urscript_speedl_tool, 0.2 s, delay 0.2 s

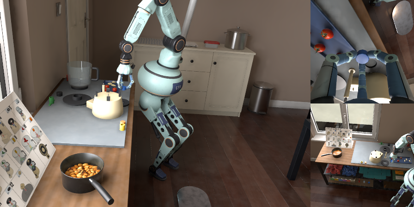R -146 604 1649, -2 100 0, 48 0 -87, 28, tips 0 -23 146, 20 12 145, -19 11 146. Base. Camera 694, 3 39 92, 100 -9 0

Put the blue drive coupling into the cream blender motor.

speedl(in_tool([-0.139, 0.148, -0.101, 0.00, 0.00, 0.00]), a=5)
rq_move(230)
set_thumb([0.000, 0.000, 0.000])
set_index([0.000, 0.000, 0.000])
set_middle([0.000, 0.000, 0.000])
set_base([0.000, 0.000, 0.00])
